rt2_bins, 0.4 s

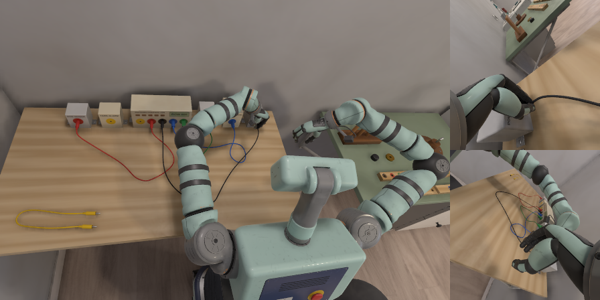R 486 -163 963, 0 0 -100, 24 97 1, 26, tips 13 20 104, 18 59 105, 4 59 105. L 644 -60 846, -1 0 -100, -25 97 0, 5, tips 14 -31 104, 15 -45 105, 3 -52 104. Base. Camera 2 339 1653, 53 -24 -81, -15 -97 19

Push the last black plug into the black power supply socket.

0 128 128 128 128 128 128 171 128 128 128 128 128 128 128 128 128 134 129 129 128 128 128 255 128 127 128 128 128 128 128 129 128 128 128 128
